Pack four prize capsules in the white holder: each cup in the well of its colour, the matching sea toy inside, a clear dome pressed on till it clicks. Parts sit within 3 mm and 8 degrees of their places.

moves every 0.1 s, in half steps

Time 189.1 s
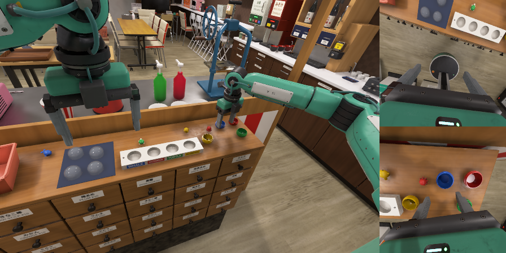C538 R550621413500600499583501556066e627565360 L464563318500600499589500546110e401521250

R499508508502492501500
L501498496
hold
hold
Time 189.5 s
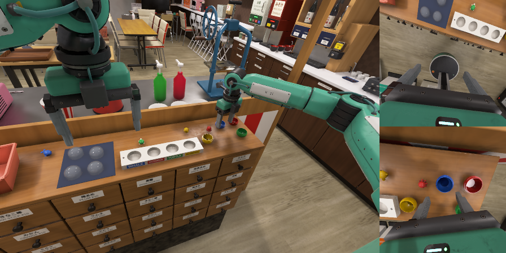C538 R550623414499600500581501559066e627566361 L464563318500600499589500546110e401521250

hold
R498500506500530500500
R496500513500558500500
R494502517500572500500
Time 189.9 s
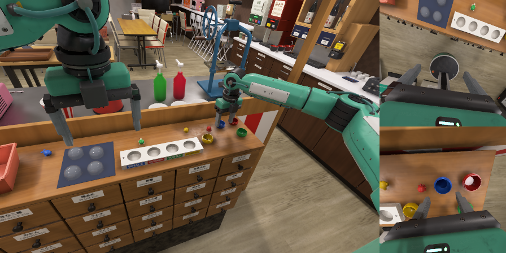C538 R550623416500600500591500541066e625566361 L464563318500600499589500546110e401521250

R494502517502572501500
R494502517502572501500
R495502515500566500500
R495514509500542500500
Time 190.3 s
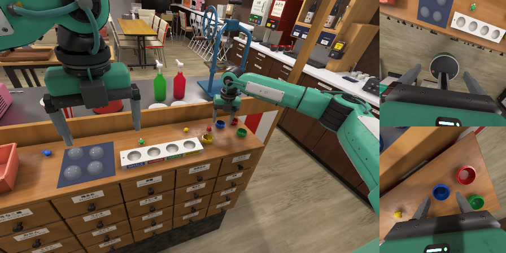C538 R548624420500600500600500492066e622567362 L464563318500600499589500546110e401521250

R499526502
R501528498
R501520498
R501512498
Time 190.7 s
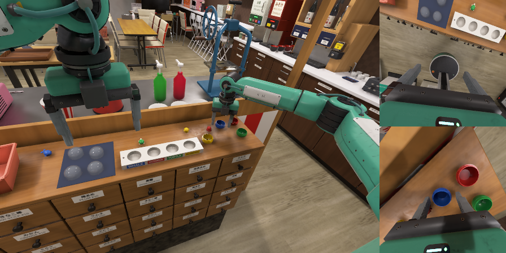C538 R548630421500600500599500485066e621569362 L464563318500600499589500546110e401521250

R499506497500500500478
R499502497
hold
hold
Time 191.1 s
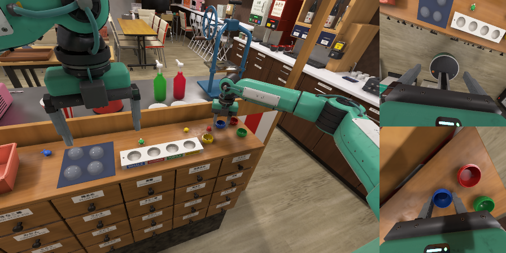C538 R548631421500600500599500485047e621570362 L464563318500600499589500546110e401521250

hold
hold
R496480492 L478508510502500501460
R485462487 L455520523504500501460
R459454472e482478505 L430532534506500502460
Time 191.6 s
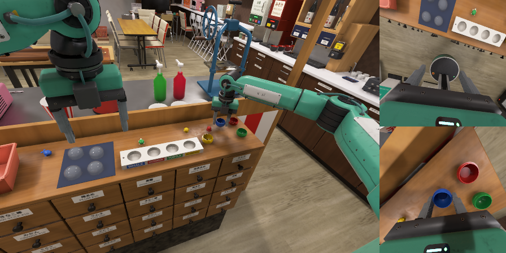C538 R546626419500600500599500484047e620568362 L458566321499600501589500546076e400524249

R433460453500496500500e465482510 L417538542509500505460
R416466441500494500500e456484511 L409544546509500505500
R409472437500492500500 L409546548509500505500
R405476436500492500500 L411544549509500505500
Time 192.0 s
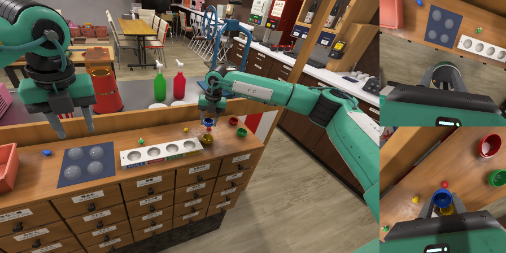C538 R529620408500600500599500489047e613565364 L439576331496600506589500546047e396531247

R406480434500492500500 L413546549509500505500e487530496
R406484432500492500500 L413548548509500505500e490528499
R406484434500492500500 L413548548511500506500e491530501
R406486434500492500500 L413550548511500506500e492534506
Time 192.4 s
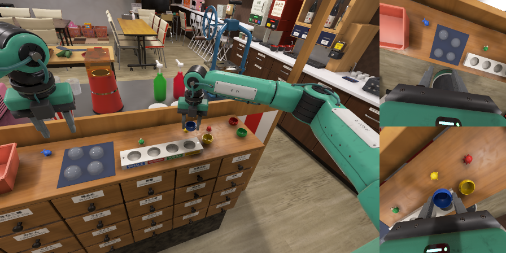C538 R509617394501600500600499495047e599563366 L421586342493599513589500546047e393537246

R405488436499492502500 L415552548509500505500e495532509
R405492436499492502500 L418554547509500505500
R406492434500492500500 L419554548511500506500
R406492434500492500500 L420558546511500506500
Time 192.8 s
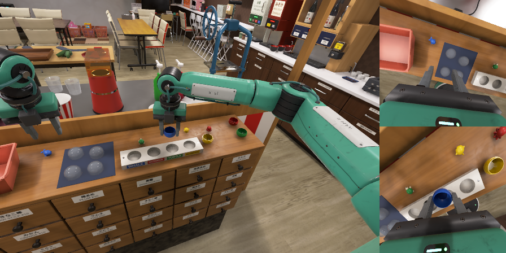C538 R488615380501600500600499501047e582562366 L403598351490598518589500546047e392544248

R406494434501492503500 L423562542510500503500
R408498434501492503500 L428568542509500505500
R411500438500492500500 L435572540511500506500
R420504443500492500500 L449570534511500506500
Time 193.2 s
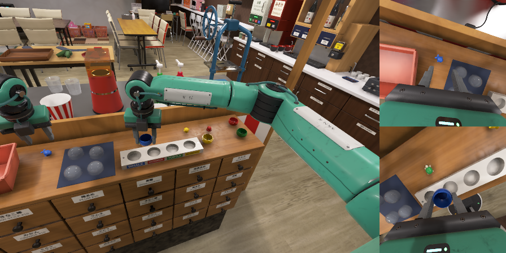C538 R469615367501600500600499507047e564562362 L387614360487596524589500546047e392553252

R434506451499494502500 L465562524509500505500
R456508467499494502500 L483546513507500504500
R477508480 L496530507508500502500
R491506489 L504514501
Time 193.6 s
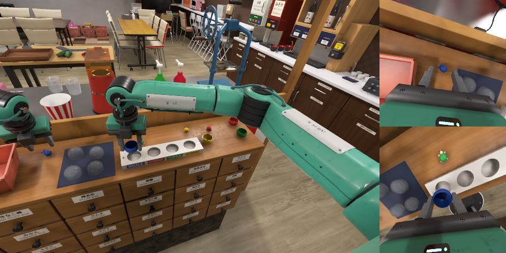C538 R460617361500600500600500510047e553563358 L383623362486595529589500546047e392558253

L504502499
hold
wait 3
L504496499
R506498502 L507494498
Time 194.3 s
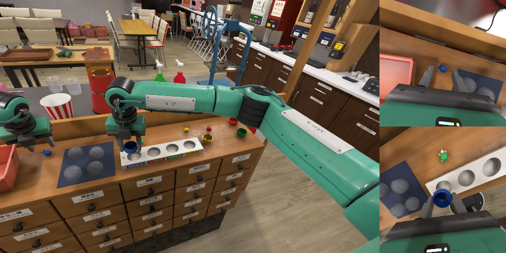C538 R459617360500600500600500510047e553563358 L383623362486595529589499546047e392559253

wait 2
L503496499
hold
R504500499 L503496499499502502500
R506510502 L500500500499524502500
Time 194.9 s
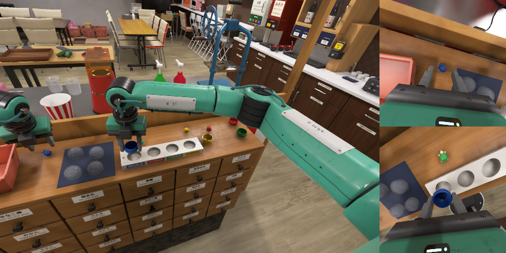C538 R460618361500600500600500510047e553564358 L383623362485594529589500545047e392559253

R507522504 L497506501500552500500
R506532506 L496520499500546500500
R506536506 L499530497500522500500e503516505
R505530504500498500500 L503530499
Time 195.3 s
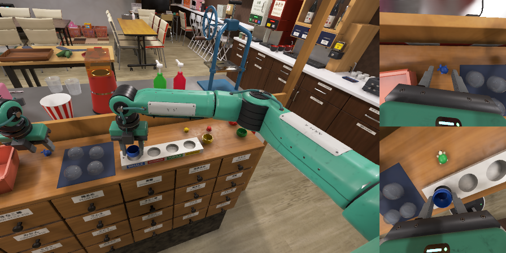C538 R461625362500600500600500510047e554567358 L382628363494595532598500519047e391562252

R506522500 L504524499
R505512497 L503516497
R503504499502500501511 L501508498500498500481
hold
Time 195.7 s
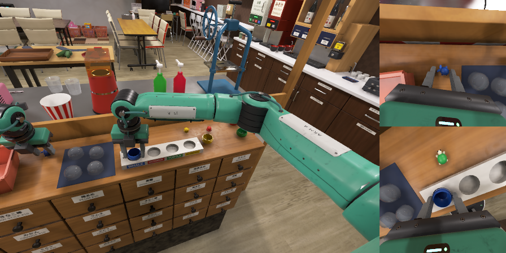C538 R461627362500600500599500511057e554568358 L382631363494595532598500520031e391563252

R503500499 L503500499
hold
R503500499
L504498499500500500496
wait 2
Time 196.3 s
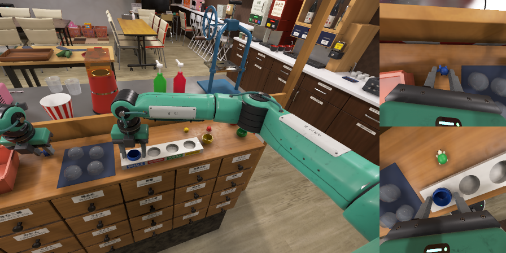C538 R461627362500600500599500511058e554568358 L383631363494595532598500520031e392563252

R503480499 L507480498
R506460500 L517460499
R527442509 L544448500497500501500
R553440519500500500508 L575452497494502500500
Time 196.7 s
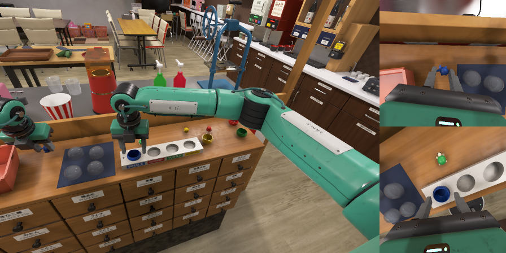C538 R462621363500600501599500511058e556565359 L386625363494595531598500520031e391560252

R579450530 L597456498490502499500
R595468537 L608464499488500498500
R602482541 L613472501486500498500
R602488541 L612478498487500496500e528474543
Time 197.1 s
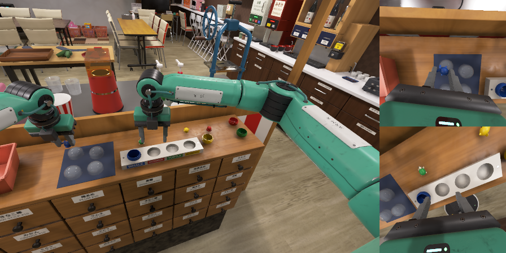C538 R481613371499600501599500511066e574561364 L407618363495597524598501520031e395555258

R601492539 L613480496489500496500e531478548
R603494540 L613482496488500498500e533482547
R603496540 L614484497486500498500
R603500540 L614488497486500498500
